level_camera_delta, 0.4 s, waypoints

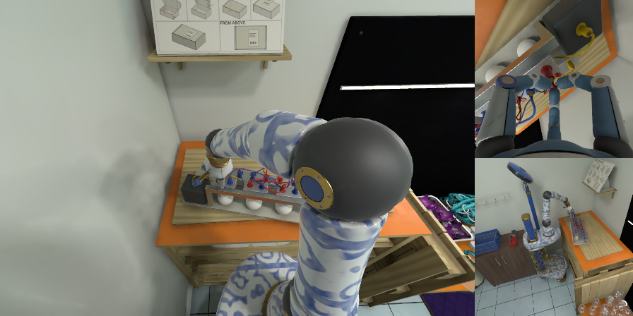R -72 545 444, -12 92 36, -27 -38 88, 9, tips 0 -12 131, 12 7 132, -10 7 130. Base. Head -3 46. Camera 1596, 0 72 70, 100 0 0

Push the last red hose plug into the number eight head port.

R494421483500500500528t500486501i511506500m487507502 B500500500 E500500
